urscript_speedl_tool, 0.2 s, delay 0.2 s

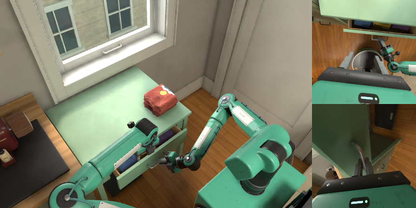R 26 1240 689, -80 52 29, 38 82 -44, 10. L -43 977 583, -5 100 7, 82 0 58, 65. Base. Camera 1912, 0 74 67, 100 -1 0

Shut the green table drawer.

speedl(in_tool([0.030, -0.050, 0.065, 0.00, 0.00, 0.00]), a=5) # right
rq_move(255) # right
speedl(in_tool([-0.015, -0.056, -0.013, -0.04, 0.05, 0.00]), a=5) # left
rq_move(98) # left
set_base([0.000, 0.000, 0.00])
